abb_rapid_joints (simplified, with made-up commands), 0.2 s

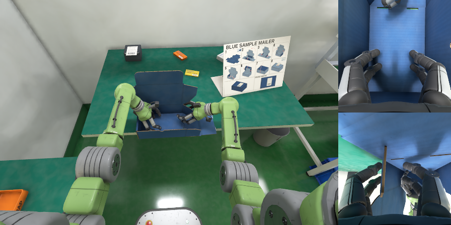R joints 11 2 41 50 83 -98 -145, 610 -102 37, 33 74 -59, -93 36 -7, 44, tips 19 -34 146, 18 26 145, -18 26 145, -18 -36 147. L joints -5 5 66 19 62 -107 38, 570 38 26, 0 -46 -89, -100 0 0, 64, tips 18 40 147, 18 -41 147, -18 -38 146, -18 46 146. Torso joints 684. Base. Camera 105 -5 722, 60 -3 -80, -5 -100 0
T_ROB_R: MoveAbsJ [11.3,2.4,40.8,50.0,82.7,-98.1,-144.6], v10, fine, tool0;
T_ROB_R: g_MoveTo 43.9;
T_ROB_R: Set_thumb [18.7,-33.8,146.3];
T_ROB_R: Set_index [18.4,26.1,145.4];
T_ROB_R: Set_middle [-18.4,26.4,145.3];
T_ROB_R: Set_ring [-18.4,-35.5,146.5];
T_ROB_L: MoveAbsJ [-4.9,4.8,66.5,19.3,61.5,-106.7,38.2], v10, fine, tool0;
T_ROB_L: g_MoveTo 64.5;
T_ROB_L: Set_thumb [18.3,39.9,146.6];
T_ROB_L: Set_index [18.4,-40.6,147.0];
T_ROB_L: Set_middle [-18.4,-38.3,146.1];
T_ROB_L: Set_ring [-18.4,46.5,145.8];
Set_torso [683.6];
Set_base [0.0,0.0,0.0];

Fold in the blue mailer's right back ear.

T_ROB_R: MoveAbsJ [11.4,4.0,40.3,48.8,83.0,-98.5,-144.6], v40, fine, tool0;
T_ROB_R: g_MoveTo 22.1;
T_ROB_R: Set_thumb [18.6,-22.2,143.6];
T_ROB_R: Set_index [18.4,15.7,142.6];
T_ROB_R: Set_middle [-18.4,16.0,142.6];
T_ROB_R: Set_ring [-18.4,-18.3,142.8];
T_ROB_L: MoveAbsJ [-4.9,4.7,64.4,19.5,60.7,-104.6,36.6], v60, fine, tool0;
T_ROB_L: g_MoveTo 64.3;
T_ROB_L: Set_index [18.4,-40.5,147.1];
T_ROB_L: Set_middle [-18.4,-39.5,146.9];
T_ROB_L: Set_ring [-18.4,39.3,147.4];
Set_base [-0.1,0.0,0.0];
